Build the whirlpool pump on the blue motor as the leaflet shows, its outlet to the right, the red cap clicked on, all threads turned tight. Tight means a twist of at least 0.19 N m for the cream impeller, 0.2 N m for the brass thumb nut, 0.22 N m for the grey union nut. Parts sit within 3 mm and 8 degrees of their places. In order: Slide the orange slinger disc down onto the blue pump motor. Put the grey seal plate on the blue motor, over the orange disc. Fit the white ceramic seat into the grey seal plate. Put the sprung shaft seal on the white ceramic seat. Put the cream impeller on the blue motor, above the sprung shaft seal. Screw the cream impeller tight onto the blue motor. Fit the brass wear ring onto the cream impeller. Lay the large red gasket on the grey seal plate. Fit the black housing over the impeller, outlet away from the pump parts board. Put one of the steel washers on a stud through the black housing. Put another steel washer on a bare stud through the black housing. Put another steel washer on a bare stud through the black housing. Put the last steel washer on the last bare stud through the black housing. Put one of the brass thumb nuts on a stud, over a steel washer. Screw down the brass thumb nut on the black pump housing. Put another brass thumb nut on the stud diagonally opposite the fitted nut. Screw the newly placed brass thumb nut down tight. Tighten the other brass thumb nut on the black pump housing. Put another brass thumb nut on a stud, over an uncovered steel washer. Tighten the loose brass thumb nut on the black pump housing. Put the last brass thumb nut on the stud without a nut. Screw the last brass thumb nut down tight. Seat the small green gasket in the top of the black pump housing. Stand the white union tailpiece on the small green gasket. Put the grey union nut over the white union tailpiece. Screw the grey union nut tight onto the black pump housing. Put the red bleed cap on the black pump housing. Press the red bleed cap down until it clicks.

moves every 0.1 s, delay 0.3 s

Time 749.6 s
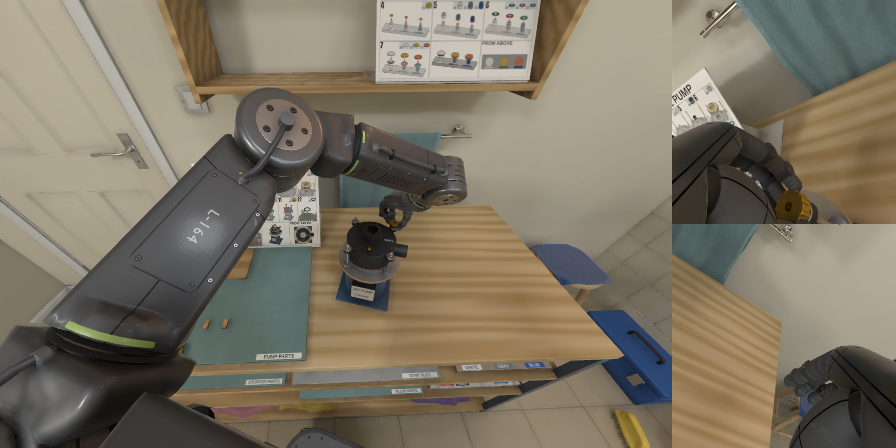C542 R619557290500600500531500595081t513490603i518589604m503590605r489590602l476588586e620532195 L538596362500600500551500414019t513477605i520446606m506445605r492466555l482467550e481527318 E518542

L498499500500522500500t504466483i498516494m499516493l501500498
L497499500500540500500i497516493m499516492r500500498l500500498
L497500500499556500500i497517494m500516493r500500498e450500517
L497500500499568500500t502470485i498515494m501514494r500500498l500500498e436511522
L497499500500574500500t499473487i499514495m501511495r500500498
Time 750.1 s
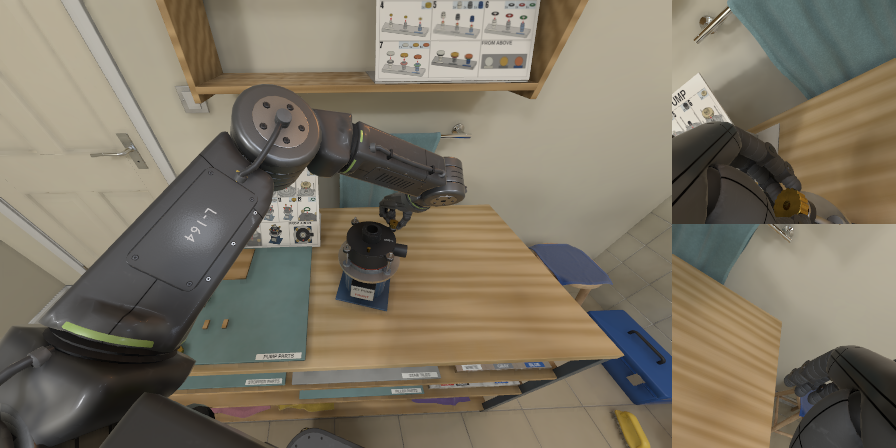C542 R619557290500600500531500595081t513490603i518589604m503590605r489590602l476588586e619531195 L538596362500600500544500410015t514474604i520447605m505446604r492466553l483467547e479525319 E518542

L498499500500576499500t498476490i499512496m500510496r500500498l500499498
L498499500501577499500t497478492i498510497m500509497r500500498
L498499500500577499500t497480493i498509497m500508497
L498499501501576498500t498482494i499508497m500508497r500499498l500499499
